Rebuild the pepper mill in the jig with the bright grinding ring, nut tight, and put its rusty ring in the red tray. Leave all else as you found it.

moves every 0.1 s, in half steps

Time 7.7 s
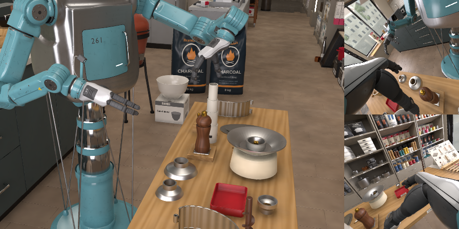C524 R471617531573548548556499417096t515488623i521606624m504606625e362623559 L535609578500600500579500562096t515512623i523394624m506394625e535583653

L499500501500500500500
hold
R503502503t500503501i500497501m500497500 L500504500t500497501i500506501m500503500
R514512508t500508501i500492501m500491500 L499516499501494501500t500492501i500512501m500509500
R529524519500502500500t500511501i500489501m500488500 L499532499503486503500t500489501i501514501m500512500
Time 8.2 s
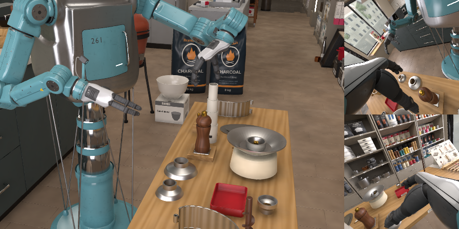C524 R473619532573548548556499417092t515493624i521600626m504601625e363623560 L534612578499600501576500564090t515507624i523404626m506399625e535584654

R547542532500504500500m500489500 L499550499501476501500t500488500i501512500m500512500
R562556543501504499500t500515501i500491501m500496500 L497560500501468501500t500489500i500511500m500512500
R569564549501504499500t500501500i500499500m500498500 L497560500500464500500t500488500i500511500m500512500
R570566551501504499500t500509501i500494501m500496500 L500556500499462499500t500486500i500511500m500512500
R569564549501504499500t501523498i500485499m500490499e548514540 L501550501497464497500t500489500i500505500m500510500
